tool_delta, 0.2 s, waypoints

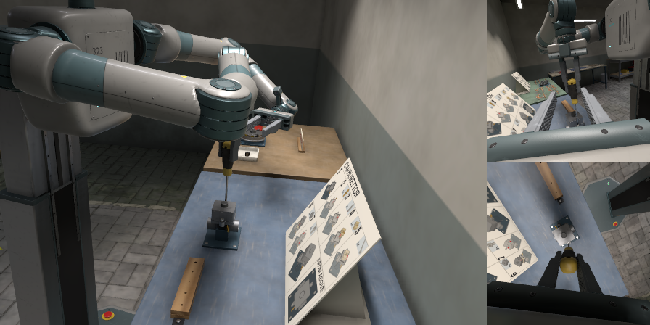R -18 411 1081, 0 100 0, -75 0 67, 33. L 59 374 1207, -45 3 -89, -90 -1 45, 56. Base. Camera 660, 2 37 93, 100 -6 0

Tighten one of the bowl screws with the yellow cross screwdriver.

R500501502500500572467 L500500500 B500500500
